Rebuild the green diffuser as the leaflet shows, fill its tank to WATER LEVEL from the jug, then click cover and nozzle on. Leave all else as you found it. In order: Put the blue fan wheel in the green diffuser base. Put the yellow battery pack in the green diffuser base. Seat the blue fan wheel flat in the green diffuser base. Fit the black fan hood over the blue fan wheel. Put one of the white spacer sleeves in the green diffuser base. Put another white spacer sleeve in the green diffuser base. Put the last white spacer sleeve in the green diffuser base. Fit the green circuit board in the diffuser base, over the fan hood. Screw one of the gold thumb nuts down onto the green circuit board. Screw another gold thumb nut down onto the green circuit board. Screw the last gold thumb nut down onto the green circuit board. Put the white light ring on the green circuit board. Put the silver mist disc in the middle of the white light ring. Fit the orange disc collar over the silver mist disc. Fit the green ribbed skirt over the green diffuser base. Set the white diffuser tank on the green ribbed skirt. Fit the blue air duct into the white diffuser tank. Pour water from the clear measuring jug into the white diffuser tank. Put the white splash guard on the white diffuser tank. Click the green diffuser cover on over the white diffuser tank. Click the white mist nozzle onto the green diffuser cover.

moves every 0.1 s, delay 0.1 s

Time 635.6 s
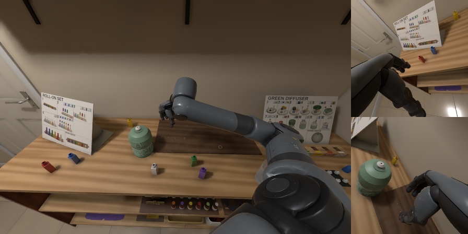C539 R490593359500600500447500585050t517514623i527580624m506580624r487540567e586577315 L361580262500600500546500411096t517513622i529394623m506393625r482393621e391593177 E473538

hold
hold
hold
hold
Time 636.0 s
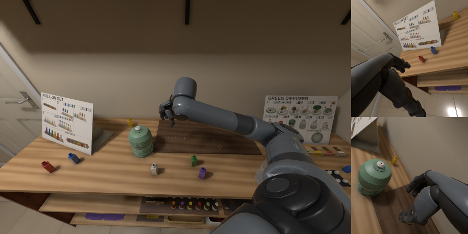C539 R490593359500600500447500585050t517514623i527580624m506580624r487540567e586577315 L361580262500600500546500411096t517513622i529394623m506393625r482393621e391593177 E473538

hold
hold
hold
hold
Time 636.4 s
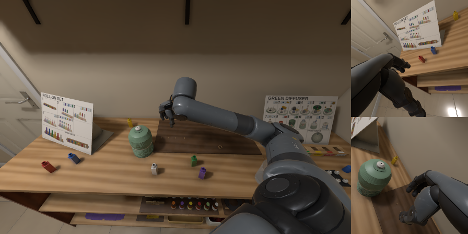C539 R490593359500600500447500585050t517514623i527580624m506580624r487540567e586577315 L361580262500600500546500411096t517513622i529394623m506393625r482393621e391593177 E473538

done
